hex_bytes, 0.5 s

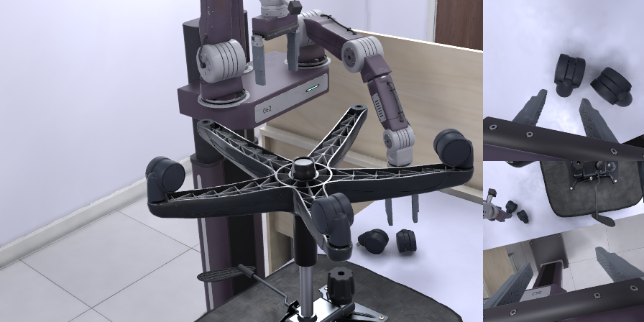R 53 546 1595, 0 100 0, -69 0 -73, 110. L 395 1040 1699, 9 99 5, -100 9 2, 58. Camera 1123, -3 44 90, 100 6 0

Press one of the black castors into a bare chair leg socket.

80080080080080080000080680A9AB8208147FC786
